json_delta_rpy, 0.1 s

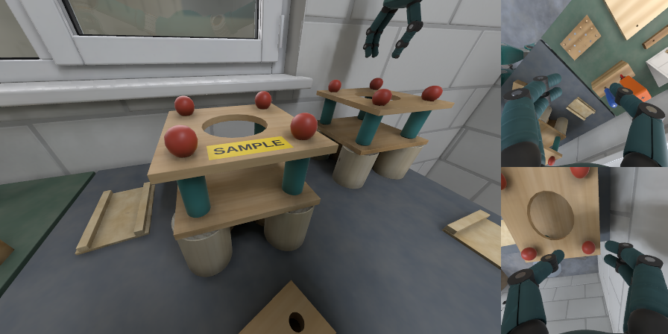R 328 -701 309, 1 -1 -100, 86 -51 1, 60, tips 0 -39 145, 12 38 146, -12 38 147. L 446 297 314, 0 0 -100, 94 34 0, 72, tips 0 47 146, 12 -42 147, -12 -42 147. Base. Head -43 34. Camera 172 -60 305, 60 -56 -57, -68 -73 0

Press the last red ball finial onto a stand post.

{"right": {"position": {"x": 0.7, "y": 3.0, "z": 5.0}, "grip": 0.55}, "left": {"grip": 0.53, "thumb": {"thumb_x": 0.0, "thumb_y": 3.7, "thumb_z": 0.2}, "index": {"index_x": 0.0, "index_y": -4.6, "index_z": 0.8}, "middle": {"middle_x": 0.0, "middle_y": -5.8, "middle_z": 0.9}}}
